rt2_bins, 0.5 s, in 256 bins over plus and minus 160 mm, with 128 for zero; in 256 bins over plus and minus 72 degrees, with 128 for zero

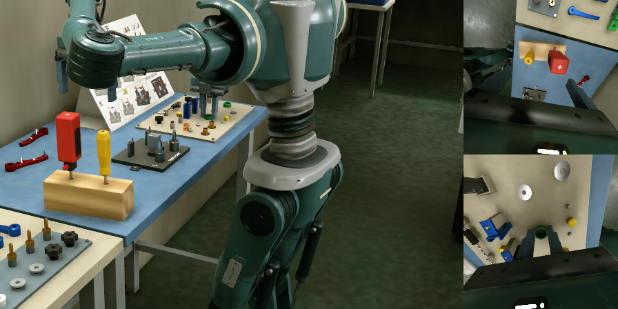R 422 -322 15, 0 1 -100, -98 -18 0, 26. L 311 330 274, 0 0 -100, 98 18 0, 110. Base. Camera -678 1374 734, 47 -79 -39, -85 -53 4

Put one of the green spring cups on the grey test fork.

0 126 132 167 128 128 128 254 128 128 128 128 128 128 0 128 128 128
